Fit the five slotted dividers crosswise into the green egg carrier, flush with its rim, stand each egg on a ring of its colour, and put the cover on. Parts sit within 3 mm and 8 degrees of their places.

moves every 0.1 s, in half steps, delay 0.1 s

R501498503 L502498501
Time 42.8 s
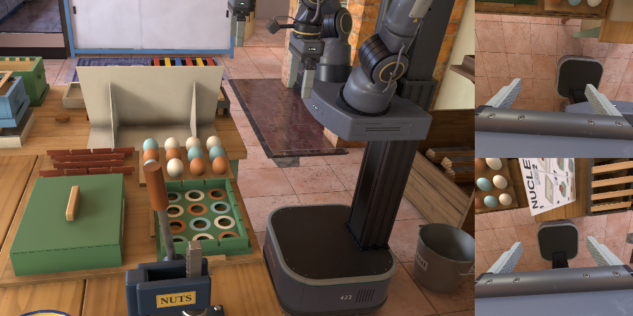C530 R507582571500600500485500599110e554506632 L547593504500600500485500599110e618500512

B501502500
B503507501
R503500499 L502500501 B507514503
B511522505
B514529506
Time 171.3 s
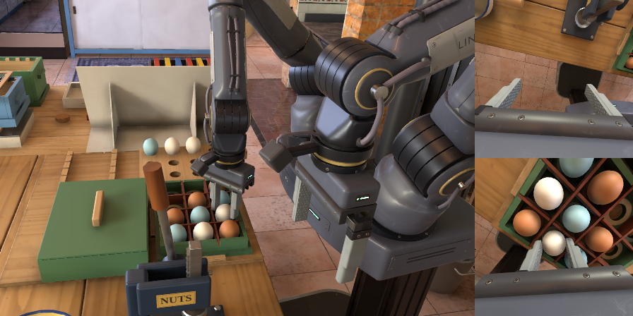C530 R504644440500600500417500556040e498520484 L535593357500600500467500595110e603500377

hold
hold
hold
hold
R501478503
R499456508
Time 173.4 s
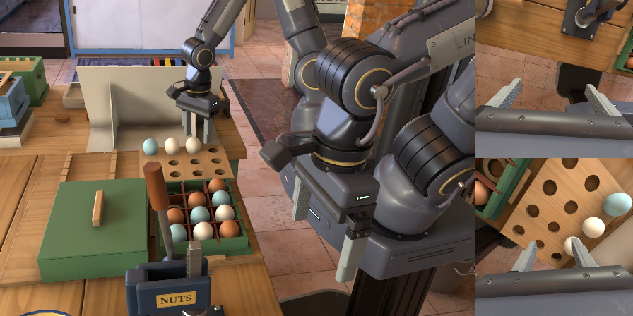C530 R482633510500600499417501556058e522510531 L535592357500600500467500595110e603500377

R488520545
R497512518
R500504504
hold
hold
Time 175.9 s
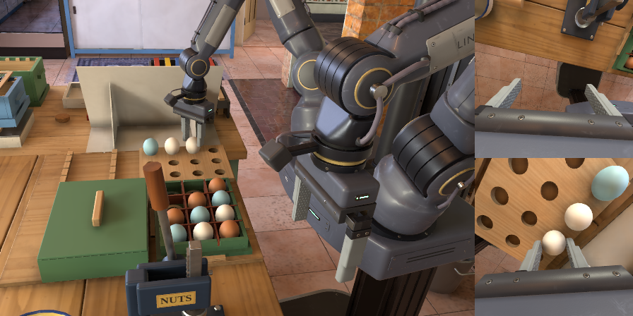C530 R479643520500600500417500556040e515517536 L535592357500600500467500595110e603501377

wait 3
R503478499
R502456496
R501432483
R498424462
R496440431
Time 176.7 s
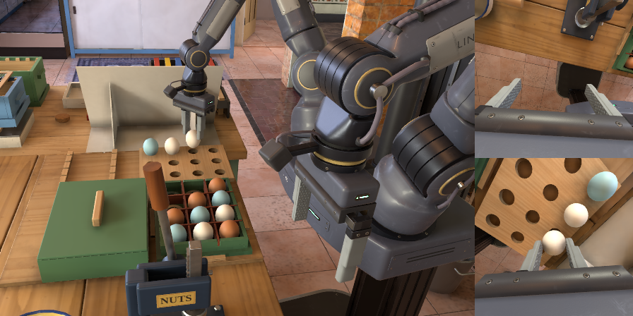C530 R479636519499600500417500556040e521512534 L535592357500600500467500595110e603501377

R495470409
R494488396
R494496394500500500500
R493498393
R493500391
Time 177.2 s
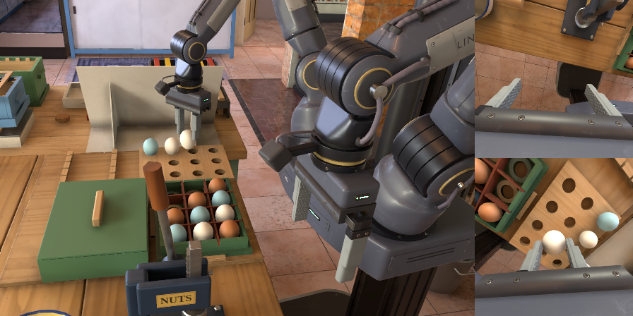C530 R477627493500600500417500556040e517511525 L535592357500600500467500595110e603501377

R495500392
R496498396e449520457
R494498394
R493502397
R494510400
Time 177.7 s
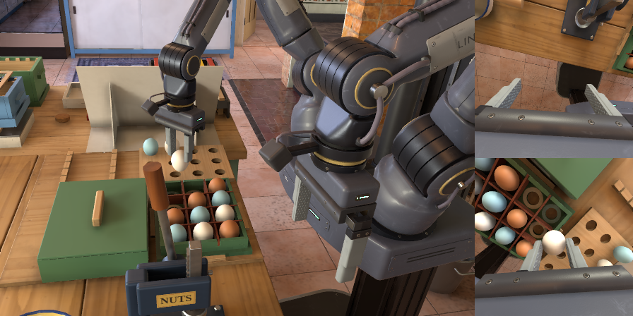C530 R475627464500600500417500556040e503516512 L535592357500600500467500595110e603500377

R495520413
R499530441
R499532476
R500522496
hold
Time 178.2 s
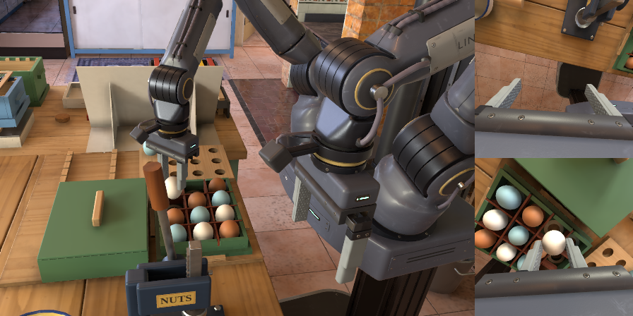C530 R474633449500600500417500556040e496521502 L535593357500600500467500595110e603500377

hold
R504498502
hold
R502498501
hold
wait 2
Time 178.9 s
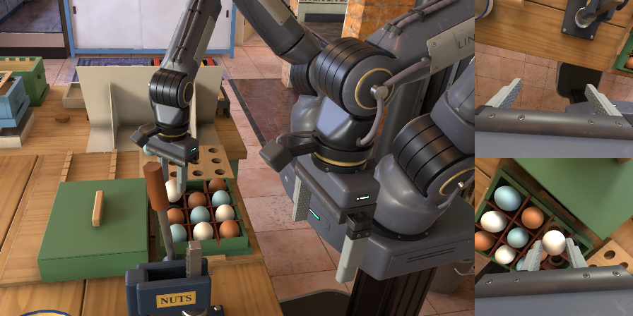C530 R474634449500600500417500556040e495522501 L535593357500600500467500595110e603500377

R501498503
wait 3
R502512501
R502526501
R502536501
R499536502
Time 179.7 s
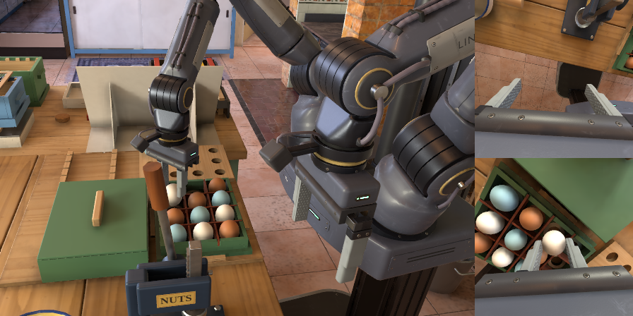C530 R474639449500600500417500556040e493524499 L535593357500600500467500595110e603500377

R502528501500500500500
R501520503500500500518
hold
hold
hold
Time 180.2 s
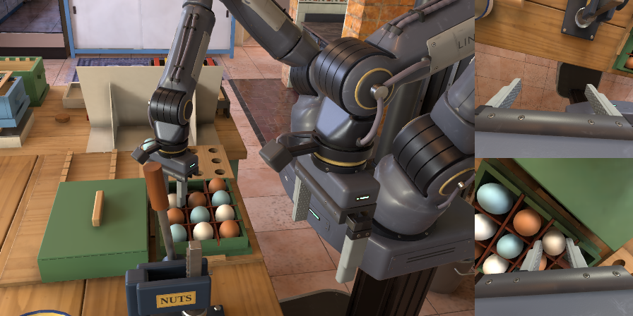C530 R474644449500600500417500556040e491526497 L535593357500600500467500595110e603500377

hold
hold
hold
hold
R502478501
R500458506
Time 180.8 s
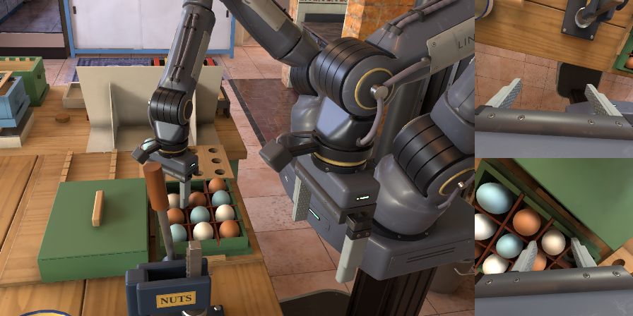C530 R474644449500600500417500556058e491526498 L535593357500600500467500595110e603500377

R496448535
R492452570
R489468595
R487486605e532486574
R486496607
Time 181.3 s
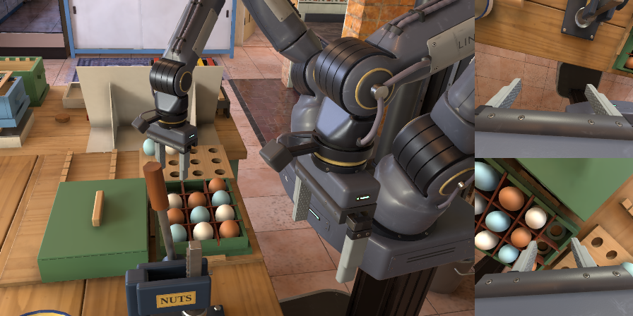C530 R472633464500600500417500556058e499519510 L535593357500600500467500595110e603500377

R484498610
R485498609
R486498611
R487500609
R487500609
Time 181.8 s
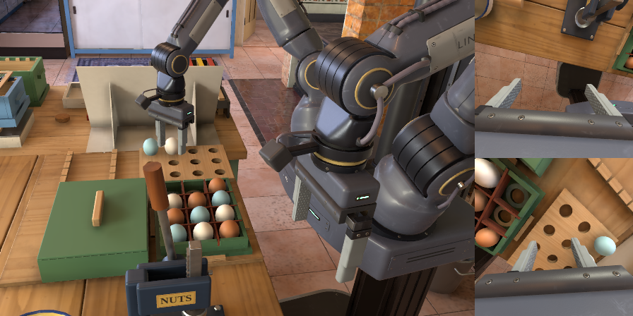C530 R468633493500600500417500556058e508517525 L535592357500600500467500595110e603501377

R487504605
R488508597
R490516572
R496518542
R499514517
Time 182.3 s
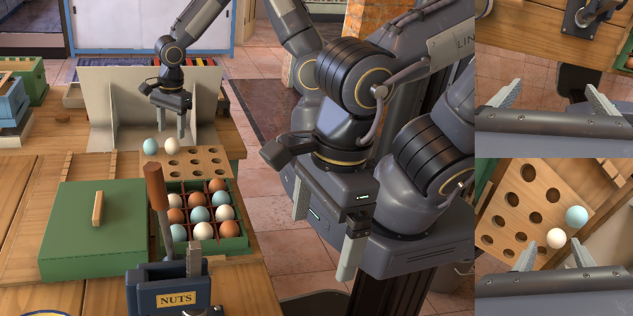C530 R464636516500600500417500556058e513518535 L535592357500600500467500595110e603501377

hold
hold
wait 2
R502498501
R502506501
R502520501
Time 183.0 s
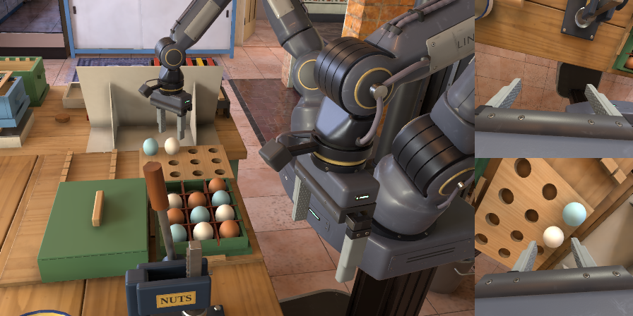C530 R464637517500600500417500556058e512519535 L535592357500600500467500595110e603501377

R503528499
R503528499
R503522499e486516507
hold
hold
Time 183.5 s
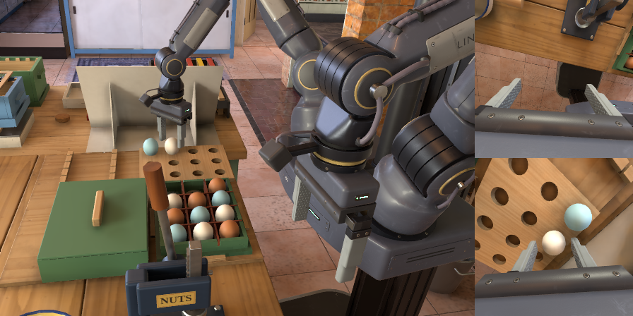C530 R464644517500600500417500556058e508522536 L535592357500600500467500595110e603501377

R502498501
R502498501500500500479
hold
hold
hold
hold
